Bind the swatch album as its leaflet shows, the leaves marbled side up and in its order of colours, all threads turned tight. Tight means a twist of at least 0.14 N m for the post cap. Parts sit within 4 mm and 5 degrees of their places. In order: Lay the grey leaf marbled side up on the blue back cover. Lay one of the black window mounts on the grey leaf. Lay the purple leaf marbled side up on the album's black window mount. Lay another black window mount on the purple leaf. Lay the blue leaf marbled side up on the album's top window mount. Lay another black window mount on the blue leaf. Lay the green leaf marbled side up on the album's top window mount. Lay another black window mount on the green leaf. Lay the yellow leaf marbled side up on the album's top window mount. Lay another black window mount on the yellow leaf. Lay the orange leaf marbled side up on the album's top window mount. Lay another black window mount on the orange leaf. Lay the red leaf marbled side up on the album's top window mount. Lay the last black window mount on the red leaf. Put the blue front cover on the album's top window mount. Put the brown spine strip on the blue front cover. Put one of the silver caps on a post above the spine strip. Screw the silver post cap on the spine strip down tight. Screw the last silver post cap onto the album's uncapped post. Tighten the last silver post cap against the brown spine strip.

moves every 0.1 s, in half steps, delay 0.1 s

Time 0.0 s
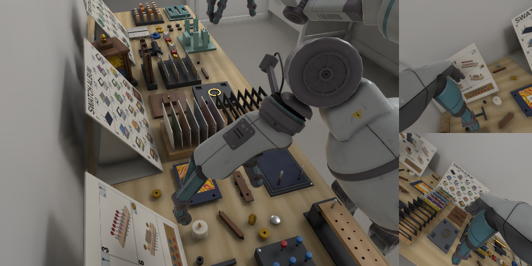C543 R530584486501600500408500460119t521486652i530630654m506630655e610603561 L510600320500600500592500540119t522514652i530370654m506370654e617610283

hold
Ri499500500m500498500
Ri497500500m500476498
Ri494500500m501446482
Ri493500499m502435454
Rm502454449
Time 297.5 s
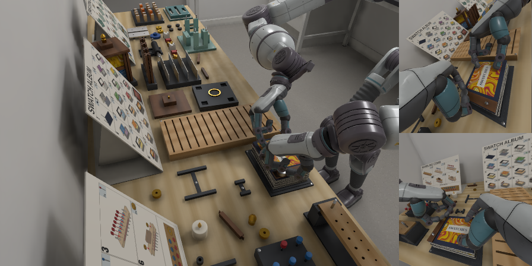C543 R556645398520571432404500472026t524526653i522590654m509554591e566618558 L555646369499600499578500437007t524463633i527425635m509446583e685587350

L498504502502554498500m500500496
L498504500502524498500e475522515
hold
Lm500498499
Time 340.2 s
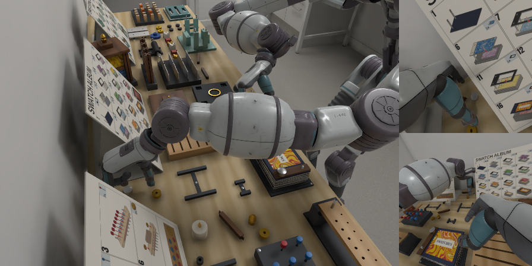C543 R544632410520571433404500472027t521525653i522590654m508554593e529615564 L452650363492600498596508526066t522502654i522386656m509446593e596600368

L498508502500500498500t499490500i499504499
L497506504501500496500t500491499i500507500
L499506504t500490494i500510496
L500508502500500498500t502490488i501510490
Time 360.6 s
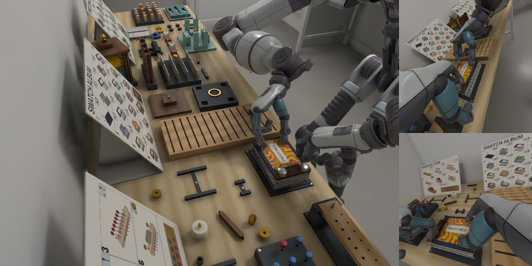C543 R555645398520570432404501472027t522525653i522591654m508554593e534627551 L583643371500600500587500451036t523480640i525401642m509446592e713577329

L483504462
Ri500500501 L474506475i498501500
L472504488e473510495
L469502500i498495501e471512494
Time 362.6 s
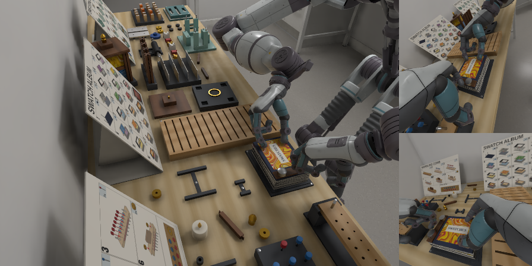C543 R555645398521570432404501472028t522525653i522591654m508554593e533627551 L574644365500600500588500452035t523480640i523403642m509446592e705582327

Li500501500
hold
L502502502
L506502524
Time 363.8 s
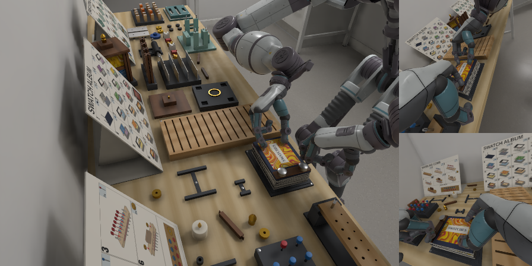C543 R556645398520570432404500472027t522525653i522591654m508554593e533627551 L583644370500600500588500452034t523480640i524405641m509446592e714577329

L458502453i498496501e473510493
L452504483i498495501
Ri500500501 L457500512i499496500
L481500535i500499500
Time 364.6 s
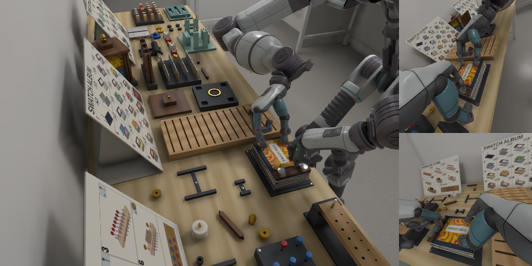C543 R555645398520570432404501472027t522525653i522590655m508554593e533628550 L577644373500600500588500452035t523480640i523403642m509446592e708580328

L535502487
L518502463
L495502450
L474500448
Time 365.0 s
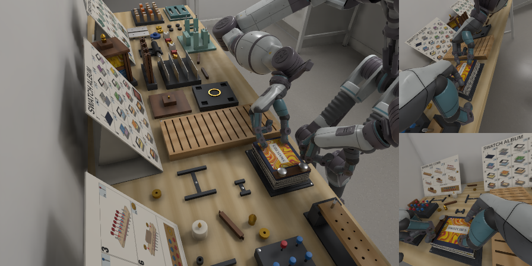C543 R556644398520570432404500472026t522526653i522591655m508554593e533628550 L583644370500600500588500452034t523480640i524405642m509446592e713577329

L458500453i498496500
Ri499501499 L452504483
L459504512i499497500
L481500535
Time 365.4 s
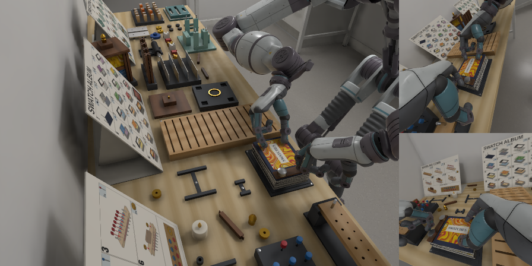C543 R555645398520570432404501472027t522525653i522591654m508554593e533628551 L575644364500600501588500452035t523480640i523403641m509446592e706581328

L503500547i500501500
L523500547i500501500
L535502538
Ri499500501 L538502512
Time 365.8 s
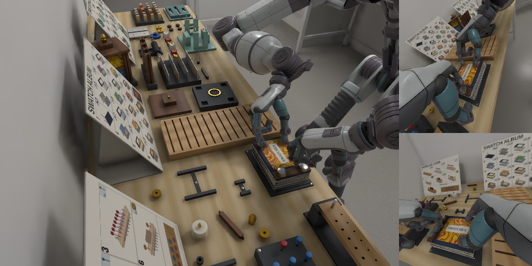C543 R555645398521570432404501472027t522525653i522591654m508554593e533628550 L577644373500600500588500452035t523480640i523403641m509446592e708581328

L535500487
L517500465
L495502450
L474504448e482502497
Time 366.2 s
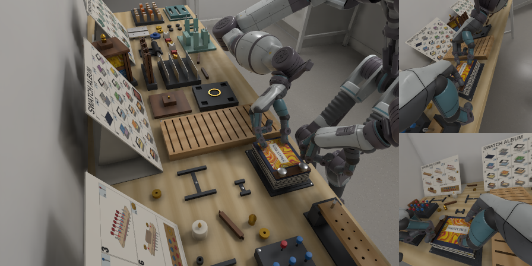C543 R556644398520570432404500472027t522526653i522591655m508554593e533628550 L583643370499600500588500452034t523480640i524405641m509446592e714577329

Rt493498500 L460504455i499498501
L454506483
L459504510
L481500535
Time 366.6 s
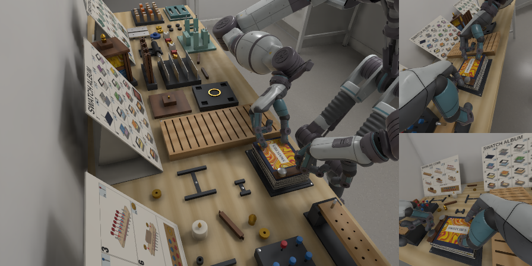C543 R555644398520570432404500472027t522525653i522591655m508554593e533627551 L576644364500600501588500452035t523480640i523404642m509446592e706581327

Rt493499499i499500499 L501498547
L512498541
L511498529
L505500515
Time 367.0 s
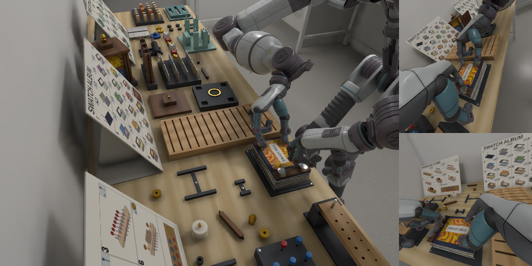C543 R556645398520570432404501472027t522525653i522591654m508554593e533627550 L576643372500600500588500452035t523480640i523403642m509446592e706581328

hold
hold
hold
L490500498500490500500t501496493i501504494
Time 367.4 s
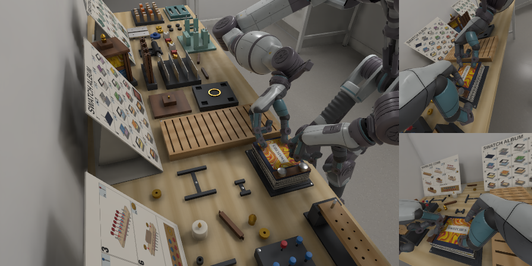C543 R555645398520570432404501472027t522525653i522591654m508554593e533627551 L576643374500600500588500452035t523480640i523403642m509446592e706581328

Ri499500501 L482502497500478500500t501493493i502507493
L474502495500470500500t501491495i502509495
Rt493500500 L473502495500466500500t500497499i500504499
Rt494500500 L478508496500466502500i500504500
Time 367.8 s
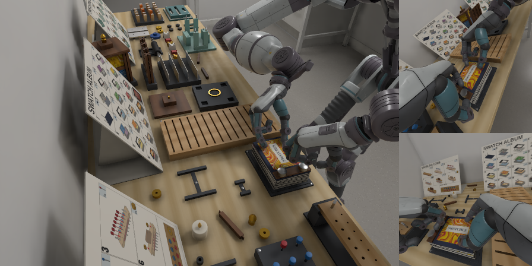C543 R555645398520570432404500472027t522525653i522590655m508554593e533628550 L571643373500600500596500472022t524472633i525412635m509446592e703583327

L488516498500468502500t500501500
L498516500500476500500t500498500i500502500
L500512500498486500500t500499500e496498499
Ri500500499 L498506498498494500500t501496499i501504499m500500499
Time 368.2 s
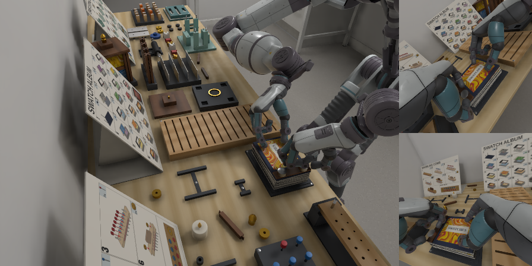C543 R556644398520570432404500472027t522525653i522591655m508554593e533628550 L570646373500600500599500490021t524471634i525415635m509446592e702584327

L498502498t500499500i500501500m500500501
Lt500499500i500501500
Lt500499500i500498500m500500501
Li500502500
Ri499500500 Lt500496500i501505500
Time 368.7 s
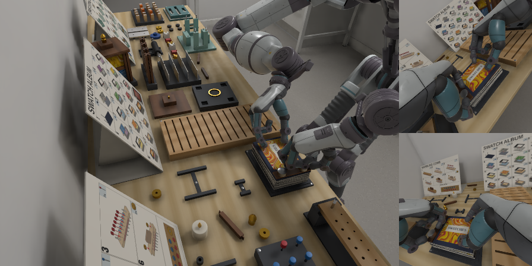C543 R556645398520570432404501472027t522525653i522591654m508554593e533627551 L570646373500600500600500490017t524469633i526416635m509446593e702584327

Lt500495500
Rt493500500 Li501505500
Lt500501500i500505500
Ri499500501 Lt500503500i500505500
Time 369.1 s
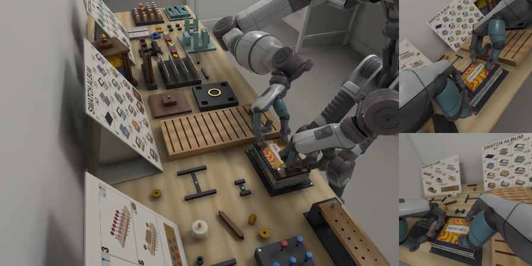C543 R556645398520570432404501472027t522526653i522591654m508554593e533627551 L570646373500600500600500490011t524466633i527423635m509446593e702584327

Lt500501500i499500500
Lt501495498i501504498m500500498
Ri499501500 Lt501491497i502507496m500501496
Lt500494498i501505497
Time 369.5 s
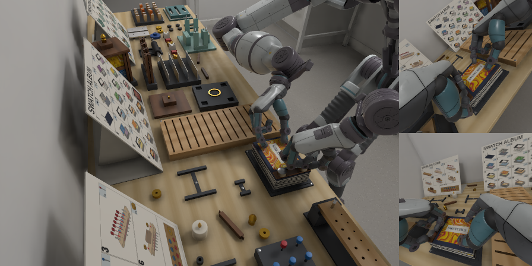C543 R555644398520570432404500472026t522525654i522590655m508554593e533628551 L570646373500600500600500490009t525464633i527425635m509446591e702584327

L498502500500504500500t500494499i501506498m500500496
Rt493499499 L498502500500528500500t500494498i501507498m500500496
L496502499500552500500t500493498m500500496e493490496
L496502499500564500500t500491497i501509497m500500496
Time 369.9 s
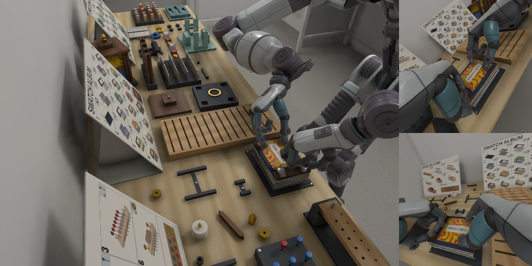C543 R556645398520570432404500472027t522525653i522590655m508554593e533628550 L570646373500600499596500470007t525464633i527425635m509446586e701583327

Ri499501500 L496502499502568500500t501490496i502510495m500500496
L496504499502572498500t501488495i502511494m500500496
L494504499500572498500t501487494i502513493m500500497
Ri499501499 L496504499500552498500t501486494m500499497
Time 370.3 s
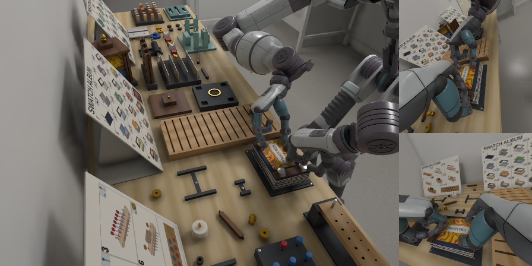C543 R556645398520570432404500472027t522525653i522591655m508554593e533628550 L570646373499600499568500426007t525464633i527426635m509446581e694586326

L496504499502522498500
Rt493499500 Lm500498498
Ri499501500
L496504499500502500500
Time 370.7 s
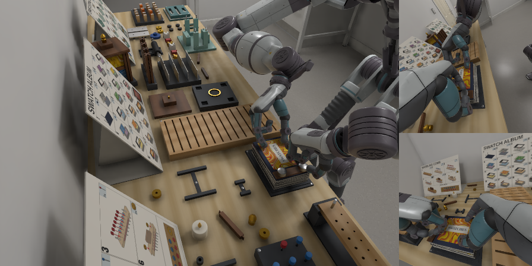C543 R556645398520570432404501472027t522526653i522591654m508554593e533628550 L570646373500600500560500420008t525464633i527425635m509444578e692587326

L496504499500530500500
Rt493498500 L496504501500570500500e433520501
L494504501500596498500
L493504503498606498500
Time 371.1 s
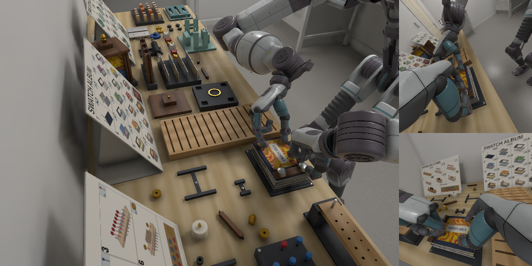C543 R556645398520570432404501472027t522526653i522591654m508554593e533628551 L570646374499600500520500402008t525464633i527425635m509444578e680591327

L493504503498584498500e406518510
Ri499500501 L494504501500542498500
Rt493498500
hold
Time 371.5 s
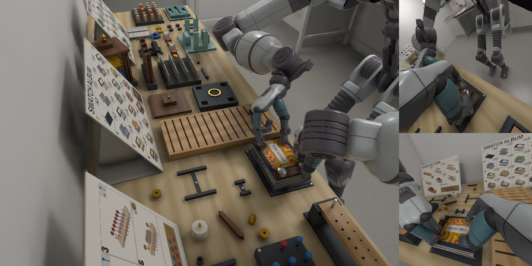C543 R556644398520570432404500472027t522526653i522591655m508554593e533628550 L570646374499600500482500402008t526464633i527426635m509444578e669593328

hold
Lt499493497i501507497
Ri499499499 L494502499t499500500i500501500
Rt493497499 Lt500501500i500499500
hold
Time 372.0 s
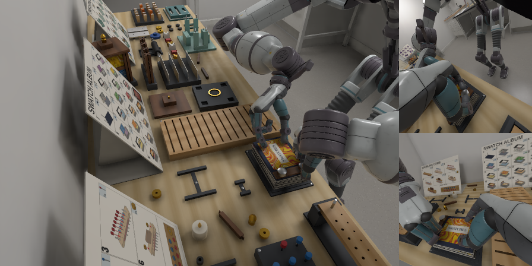C543 R556644398520570432404500472027t522526653i522591655m508554593e533628551 L570646374499600500482500402009t526464633i527425635m509444578e668593328

Ri499500500 Lt500502500i500499500
Rt493498500 Li500499500
L500502500t500506500i499495500m500500501
Lt499506500i499490500m500501506
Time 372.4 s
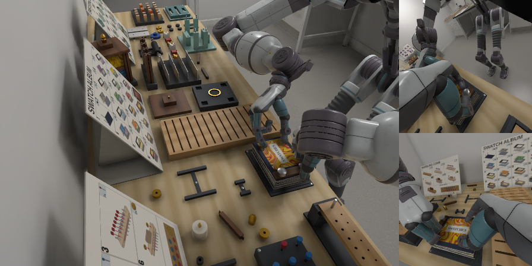C543 R555645398520570432404500472027t522525653i522590655m508554593e533628550 L569646374499600500482500402012t526466633i526423635m509444578e668593328

Lt499503500m500500507
Lt498499500i499496500m500500507
Lm500500507
Rt493499500 Li500501500m500501506
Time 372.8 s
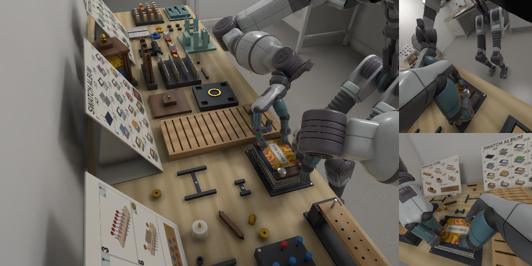C543 R555645398520570432404500472027t522525653i522590655m508554593e533628550 L570646374499600500482500402020t525470633i525414635m509445586e668593328

Ri499501500 L498498498m500501505
L498496498
L498496498500480500500
L498500498500446500500
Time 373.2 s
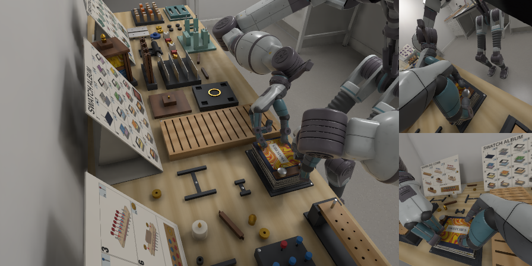C543 R555645398520570432404501472027t522525653i522590655m508554593e533628550 L569645374499600500484500401018t524469633i525415635m509446592e670593328

L501502496500422500500e579480491
L501500496500412500500
L501500496502410502500
L501502496502412502500
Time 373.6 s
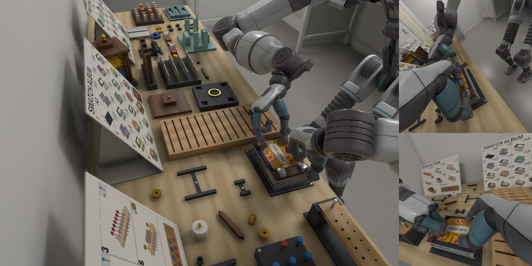C543 R556645398520570432404501472027t522525653i522591655m508554593e533627551 L569645373501600499541499409018t524469633i525415635m509446593e687588326

L501500496501416504500
L500500498501424504500
L500500498501428504500e549474501
Ri499501500 L502500498500430502500
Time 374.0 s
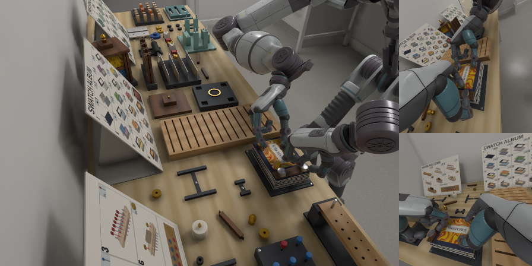C543 R555645398520570432404501472027t522525653i522591655m508554593e533627551 L570645373501600500586499448018t524469633i525415635m509446593e699583327

L502500500500432502500e524504505
L500502500500446502500e513524507
L500508500500472502500
L498508500
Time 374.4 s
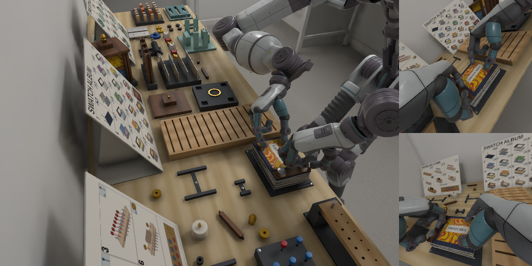C543 R556645398520570432404501472027t522525653i522591655m508554593e533628551 L570646373501600500599500489018t524469633i525415635m509446593e702585327

L498506498
hold
hold
hold
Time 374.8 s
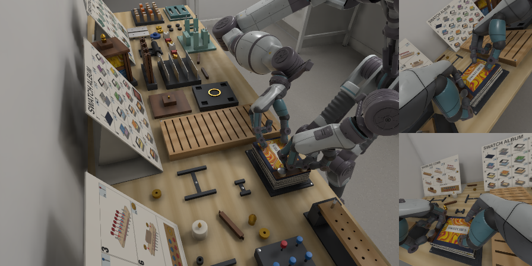C543 R556645398520570432404501472027t522525653i522591655m508554593e533628551 L570647373500600500600500490018t524469633i525415635m509446593e702586328

Lt500497500i500503500
Lt500495500i501505500
hold
Rt493498499 Li501505500
Lt500503500i500504500
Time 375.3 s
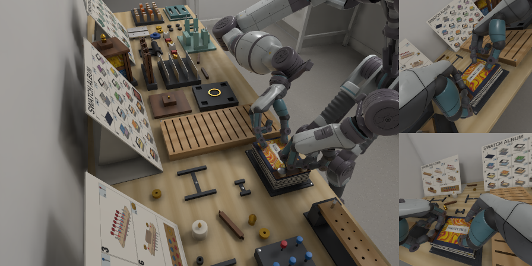C543 R556645398520570432404501472027t522525653i522591655m508554593e533628551 L570647373500600500600500490012t524465633i526420635m509446593e703586328

Li500504500
Rt494498500 Li500504500
Lt500495499i500503499m500500499
Lt501489497i502508496m500500496
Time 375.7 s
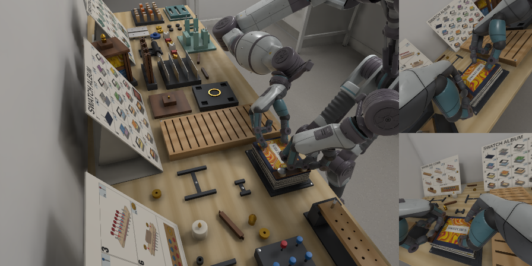C543 R555645398520570432404500472027t522525653i522590655m508554593e533628550 L570647373500600500600500490013t524468633i526424635m509446593e702586328

Lt501485495i502512493
Ri499502501 Lm500500496
Lt501486495i502514494m500500496
Rt493499500 L498502500500514500500m500500496
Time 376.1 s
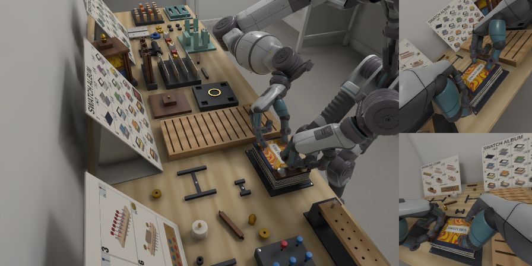C543 R555645398520570432404500472027t522525653i522590655m508554593e533628550 L570646373500600500600500490008t524463632i527425634m509446588e702586328

L498502500500540500500m500500496
Rt494499500 L496504499500560500500i503514493m500500496
L496504501500568500500
Ri500502500 L496504501502570500500m500500496
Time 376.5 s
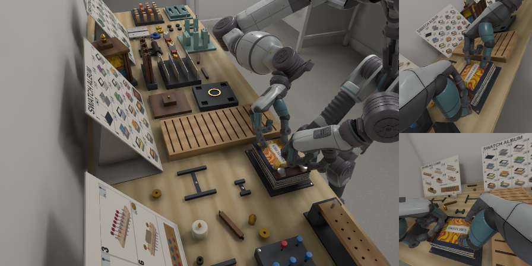C543 R556644398520570432404500472026t522526653i522591655m508554593e533628550 L570646373500600499588500453007t524463633i527425635m509446582e700586327

L496504501502572498500
Ri499502499 L496504501500566498500
Rt493498500i499501499 L496504501500538500500m500499499
hold
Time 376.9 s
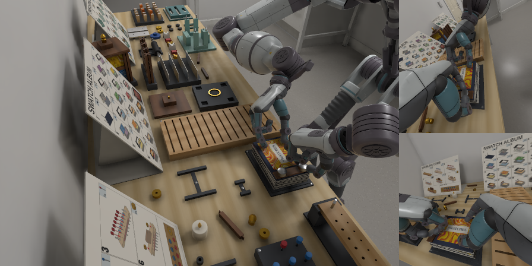C543 R556645398520570432404500472027t522526653i522591655m508554593e533628550 L570646373499600499562500421007t525463633i528426635m509445579e692590327

hold
L496504499500542498500e457510500
L496504501500584498500
Ri500499500 L495504503500602498500
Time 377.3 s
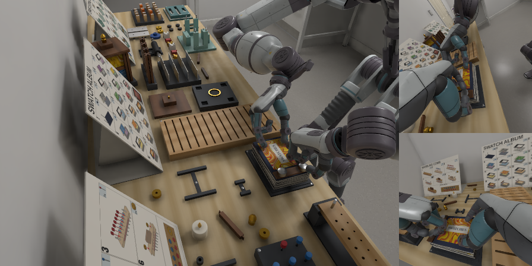C543 R556645398520570432404500472027t522526653i522592654m508554593e533627551 L570646373499600499542500409008t525463633i528425635m509445579e684593327

Rt494497500 L495504503500604498500e387528513
L495504503500574498500
Rt493497500 L496504501498532498500
Ri499500501
